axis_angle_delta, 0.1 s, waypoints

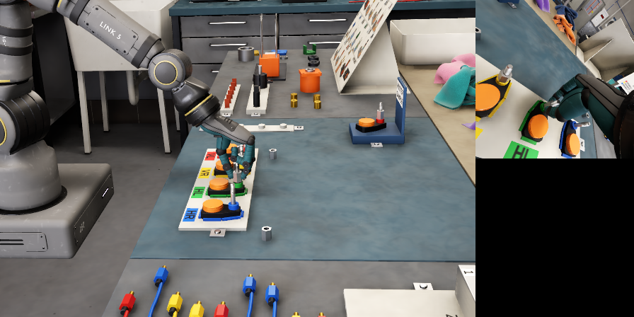R 476 -46 43, 0 1 -100, 98 -18 0, 3, tips 12 28 104, 13 49 105, 5 38 53. Base. Camera 574 -1055 469, -9 93 -37, 100 8 -4

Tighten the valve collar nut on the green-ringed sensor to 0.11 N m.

position: 0.0 -0.1 -0.2; rotation: -0.04 0.03 -1.00 8.4; gripper: 0.1; thumb: 0.2 1.5 -0.5; index: 0.3 -1.4 -0.6; middle: 0.0 -0.1 0.1
base: -0.1 0.0 0.0
